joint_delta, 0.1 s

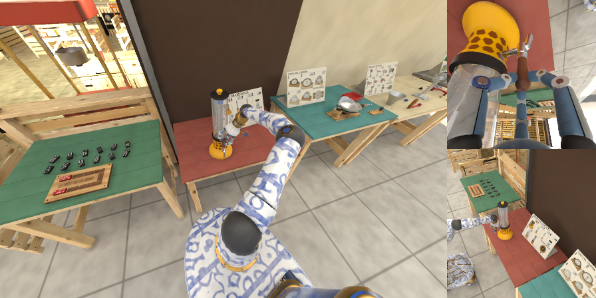R joints 77 70 65 76 -36 60 -129, 542 -305 204, 30 35 -89, -34 91 24, 21, tips 0 -16 144, 17 10 145, -17 10 145. Torso joints 571. Base. Camera 3 104 873, 54 -40 -74, -60 -80 0

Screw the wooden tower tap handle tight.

R518387418660512276805485t500514492i476486485m524486485 B500500500
